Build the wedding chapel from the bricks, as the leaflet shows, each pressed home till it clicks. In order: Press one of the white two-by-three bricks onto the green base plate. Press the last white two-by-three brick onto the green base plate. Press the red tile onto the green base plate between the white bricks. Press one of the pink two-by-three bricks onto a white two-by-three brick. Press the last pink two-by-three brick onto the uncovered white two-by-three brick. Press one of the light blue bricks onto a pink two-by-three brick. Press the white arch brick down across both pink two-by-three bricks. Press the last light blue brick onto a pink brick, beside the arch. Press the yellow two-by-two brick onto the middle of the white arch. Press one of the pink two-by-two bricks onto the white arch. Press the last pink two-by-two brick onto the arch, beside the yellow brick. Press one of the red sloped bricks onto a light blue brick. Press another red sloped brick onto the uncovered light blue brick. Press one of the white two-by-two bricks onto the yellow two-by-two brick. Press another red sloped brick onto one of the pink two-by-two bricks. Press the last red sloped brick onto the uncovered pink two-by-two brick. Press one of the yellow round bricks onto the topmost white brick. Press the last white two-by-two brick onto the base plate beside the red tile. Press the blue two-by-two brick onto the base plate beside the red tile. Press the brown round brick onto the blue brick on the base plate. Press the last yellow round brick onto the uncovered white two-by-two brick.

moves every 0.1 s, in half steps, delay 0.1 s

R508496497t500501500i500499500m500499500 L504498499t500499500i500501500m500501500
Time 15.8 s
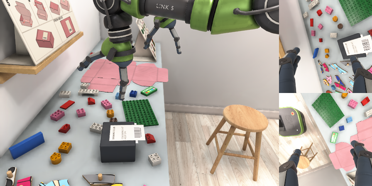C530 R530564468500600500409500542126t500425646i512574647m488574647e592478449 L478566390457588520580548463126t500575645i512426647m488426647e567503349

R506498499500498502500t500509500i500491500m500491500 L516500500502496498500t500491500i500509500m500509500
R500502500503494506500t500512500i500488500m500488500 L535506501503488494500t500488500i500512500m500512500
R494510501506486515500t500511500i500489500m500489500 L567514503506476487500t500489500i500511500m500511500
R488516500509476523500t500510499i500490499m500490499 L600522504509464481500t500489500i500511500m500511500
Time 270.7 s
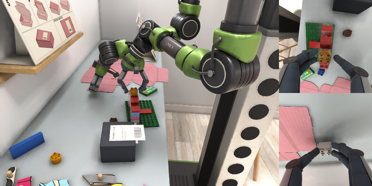C530 R453620474459591502496500400027t500478645i512522646m488522646e554543478 L500599436504600497401503490041t500530645i512471646m488471647e556543363

R502522498t500502500i500499500m500499500
R502512498t500499500i500501500m500501500
Rt500498500i500502500m500502500
Rt500497500i500504500m500503500
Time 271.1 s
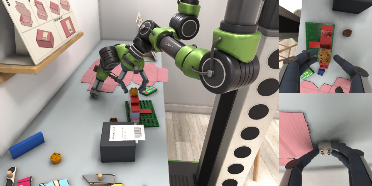C530 R453624474460591501496500400030t500476645i512523647m488523647e553543477 L500599436504600497401504490041t500530645i512471646m488471647e556543363

Rt500496500i500505500m500505500
Rt500495500i500508500m500506500
Ri500508500m500505500
Rt500497500i500507500
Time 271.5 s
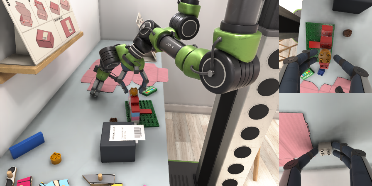C530 R453624474460591501497500400039t500471645i512528646m488528647e553543477 L500599436504600497401503490041t500530645i512471646m488471647e556543363

hold
hold
hold
R500498500499500494500i500501501
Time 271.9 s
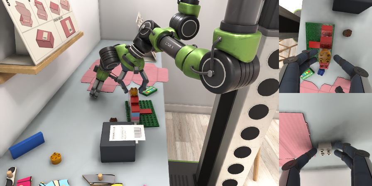C530 R453624474460591501497500400045t500469645i512532646m488530647e553543477 L500599436504600497401504490041t500530645i512471646m488471647e556543363

R498496500499500485500
R496492501498500471500i500500501
R496490501499500461500i500498500
R494488501499500452500i500497499
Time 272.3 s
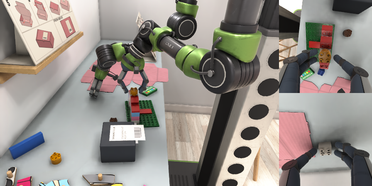C530 R453623474471596501496499400045t500469645i512533647m488530647e547542476 L500599436504600497401503490041t500530645i512471646m488471647e556543363

R496488499499500451500
R496490499500500457500i500498500
R498492500499500467500
R498494500499500479500
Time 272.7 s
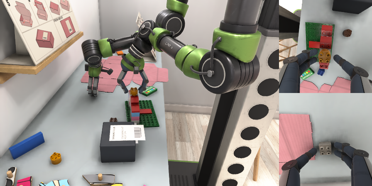C530 R452622474495600500496500400044t500469645i512530647m488530647e534539474 L500599436504600497401504490041t500530645i512471646m488471647e556543363

R500496500
hold
hold
hold
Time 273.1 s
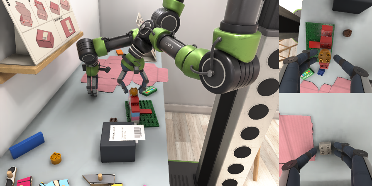C530 R452622474500600500496500400043t500469645i512530647m488530647e532538473 L500599436504600497401503490041t500530645i512471646m488471647e556543363

R502506500500502500500
R500510500t500504500i500496500m500496500
R500510500i500495500m500495500
Rt500504500i500495500m500495500
Rt500504500i500495500m500495500
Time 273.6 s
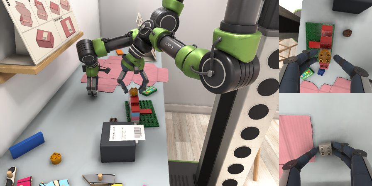C530 R452623474500600500496500400038t500472645i512527647m488527647e531538473 L500599436504600497401504490041t500530645i512471646m488471647e556543363

Rt500504500i500496500m500496500
Rt500506499i500495499m500495499
Rt500502500i500498500m500498500
Rt500503499i500497499m500497499
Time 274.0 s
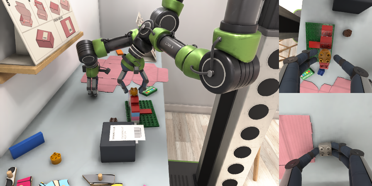C530 R452623474500600499496499400028t500477645i512522646m488522646e531538473 L500599436504600497401504490041t500530645i512471646m488471647e556543363

Rt500507498i500494498m500494498
Rt500509497i500492498m500492498
Rm500493498
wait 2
R502478498 Lt500501500i500499500m500499500
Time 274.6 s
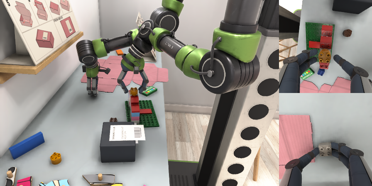C530 R452623474500600499496499400027t500477645i512522646m488521646e531538473 L500599436504600497401504490041t500530645i512471646m488471647e556543363

R504454501500504500500t500507498
R513428505500520500500i500494498
R524414510500538500500 Lt500501500
R537420517500560500500
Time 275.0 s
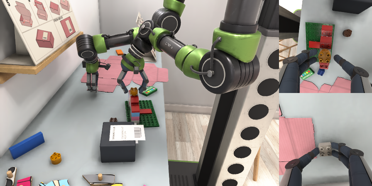C530 R453614474500600500487499401027t500477645i512522646m488521646e534539474 L500599436504600497401504490043t500531645i512471646m488470647e556543363

R541438520500576502500
R523458524495584511500
R497470524490584524500
R474478525488582532500
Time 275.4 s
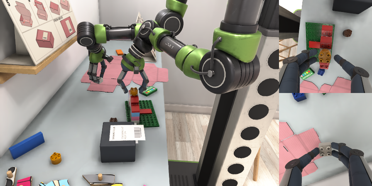C530 R457606478493600498447495415027t500477645i512522646m488521646e536540476 L500599436504600497401504490044t500531645i512471646m488470647e556543363

R464482523486582536500
R462484522482584533500
R465484519481586530500 L502496498
R469484518478586526500 L502478498502500502500
